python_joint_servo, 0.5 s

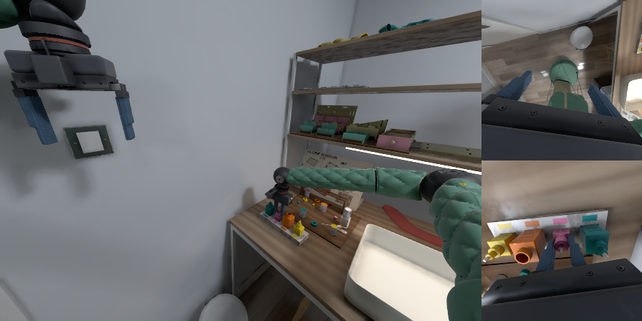R joints 95 62 -106 103 90 -78 -79, 758 -408 73, -1 0 -100, 86 50 0, 26. L joints 131 48 -86 120 -49 104 -101, 498 153 563, 0 0 -100, 0 -100 0, 110. Torso joints 602. Base. Camera 151 -27 621, 90 -26 -35, -27 -96 0
right.servo_j([1.665, 1.075, -1.853, 1.800, 1.569, -1.365, -1.380])
right.gripper.move(0.026)
left.servo_j([2.280, 0.832, -1.499, 2.093, -0.847, 1.817, -1.769])
left.gripper.move(0.110)
torso.move(0.602)
base.move(0.000, 0.000, 0.000)

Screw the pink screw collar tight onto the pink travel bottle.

right.servo_j([1.670, 1.075, -1.862, 1.802, 1.566, -1.359, -0.313])
right.gripper.move(0.018)
left.servo_j([2.279, 0.832, -1.500, 2.095, -0.848, 1.816, -1.768])
torso.move(0.603)
